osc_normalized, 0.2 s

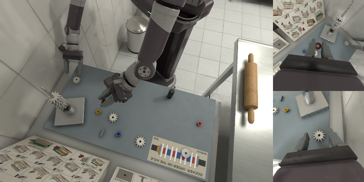R 583 -63 77, 51 54 -67, 72 -69 0, 67. L 555 280 279, 71 -21 -67, -29 -96 -1, 23. Base. Camera 593 533 849, -26 -33 -91, -80 61 1

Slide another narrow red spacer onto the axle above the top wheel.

[0.000, -0.002, 0.000, 0.000, 0.000, 0.000, -0.42, 0.169, -0.217, 0.125, -0.008, 0.000, -0.090, 0.59, 0.000, 0.000, 0.000]
